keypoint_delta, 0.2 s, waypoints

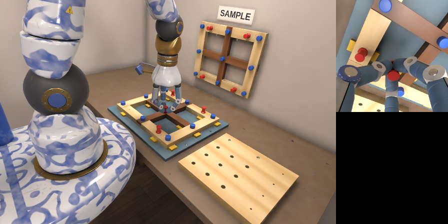R 10 333 586, 0 100 -1, 76 0 65, 6, tips 0 -8 146, 9 5 146, -12 7 146. Base. Camera 1276, 3 51 86, 100 -6 0

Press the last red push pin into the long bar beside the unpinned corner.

R452500530503500506494500498t500514492i483491489m518490489 B500500500
